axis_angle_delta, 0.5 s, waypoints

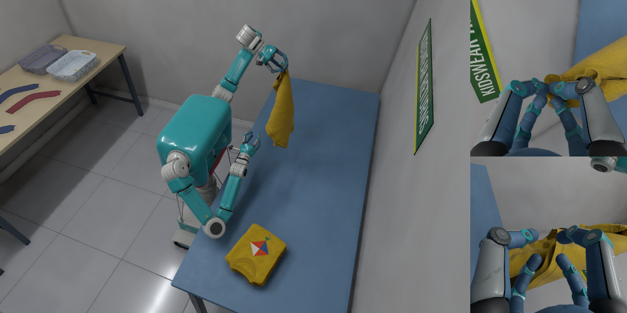R 291 92 275, 3 97 23, 72 -18 67, 33, tips 0 -25 121, 22 0 120, 0 22 120, -22 0 120. L 393 192 624, 82 0 -57, -41 -70 -59, 5, tips 0 10 119, 6 0 119, 0 -9 119, -7 0 119. Base. Camera 658 -967 1383, -27 60 -75, 93 37 -4

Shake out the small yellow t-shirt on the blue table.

right position: 2.0 -0.1 1.4; rotation: 0.94 0.20 -0.28 14.1; gripper: 4.8; thumb: 0.0 -0.6 0.2; index: 0.9 0.0 0.3; middle: 0.0 0.9 0.3; ring: -0.9 0.0 0.3
left position: 1.4 -2.4 2.0; rotation: -0.46 0.88 -0.07 0.4; gripper: 0.0; thumb: 0.0 -2.1 -1.6; index: -2.9 0.0 -2.7; middle: 0.0 3.0 -2.6; ring: 3.0 0.0 -2.9
base: 0.0 0.0 0.0
